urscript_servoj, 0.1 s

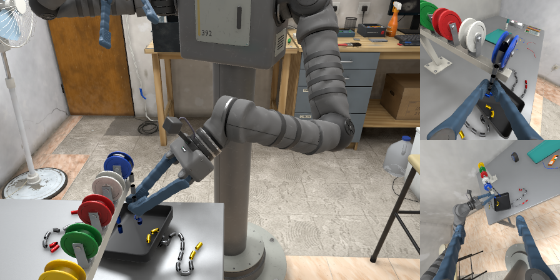R joints 85 52 -50 141 -126 98 52, 422 -93 1192, 52 50 -69, 25 -86 -44, 124. L joints 33 24 -30 100 -155 70 -25, 675 85 930, 64 -53 -56, -64 -77 0, 7. Camera 1062 444 1361, -77 -40 -50, -45 89 -1
servoj([1.4827, 0.9112, -0.8727, 2.4586, -2.2032, 1.7166, 0.8995]) # right
rq_move(0) # right
servoj([0.5825, 0.4239, -0.5161, 1.7412, -2.7078, 1.2242, -0.4319]) # left
rq_move(241) # left

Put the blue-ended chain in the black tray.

rq_move(255) # left
